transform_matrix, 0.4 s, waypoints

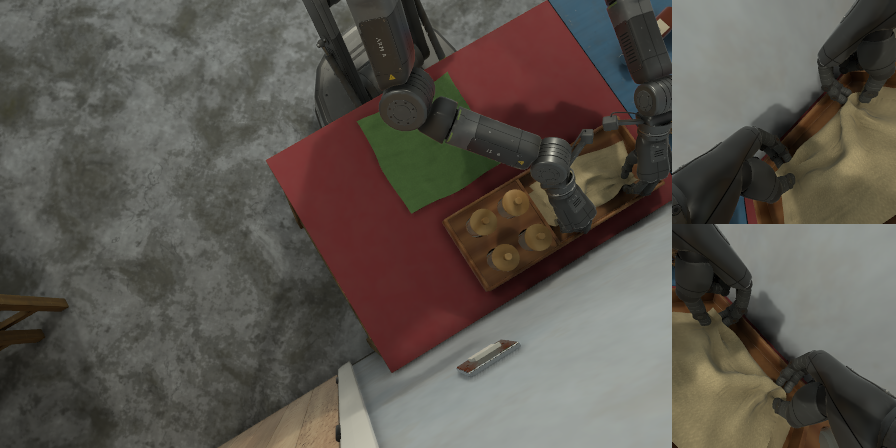R 626 -111 807, 10 1 -99, 99 8 10, 15, tips 16 37 124, 23 67 125, 6 66 125, -10 41 63, -22 40 55. L 656 52 809, 9 -5 -99, -90 43 -10, 13, tips 16 -38 124, 24 -66 125, 6 -65 125, -10 -40 62, -21 -40 57. Base. Camera 454 -646 2057, -12 11 -99, 66 75 0
right matrix: -0.082 0.992 0.099 0.626 0.997 0.082 0.011 -0.111 0.003 0.100 -0.995 0.807; gripper: 0.015; thumb: 0.016 0.037 0.124; index: 0.023 0.067 0.125; middle: 0.006 0.066 0.125; ring: -0.010 0.041 0.063; little: -0.022 0.040 0.055
left matrix: -0.430 -0.898 0.090 0.656 -0.903 0.428 -0.045 0.052 0.002 -0.101 -0.995 0.809; gripper: 0.013; thumb: 0.016 -0.038 0.124; index: 0.024 -0.066 0.125; middle: 0.006 -0.065 0.125; ring: -0.010 -0.040 0.062; little: -0.021 -0.040 0.057
base: 0.000 0.000 0.000

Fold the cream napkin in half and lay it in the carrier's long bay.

right matrix: -0.082 0.993 0.089 0.634 0.997 0.082 0.012 -0.110 0.004 0.089 -0.996 0.809; gripper: 0.029; thumb: 0.015 0.025 0.124; index: 0.023 0.068 0.125; middle: 0.006 0.069 0.125; ring: -0.010 0.041 0.065; little: -0.021 0.040 0.058
left matrix: -0.430 -0.899 0.082 0.665 -0.903 0.428 -0.043 0.047 0.004 -0.093 -0.996 0.813; gripper: 0.028; thumb: 0.015 -0.025 0.124; index: 0.024 -0.068 0.126; middle: 0.006 -0.068 0.126; ring: -0.010 -0.040 0.066; little: -0.021 -0.040 0.059
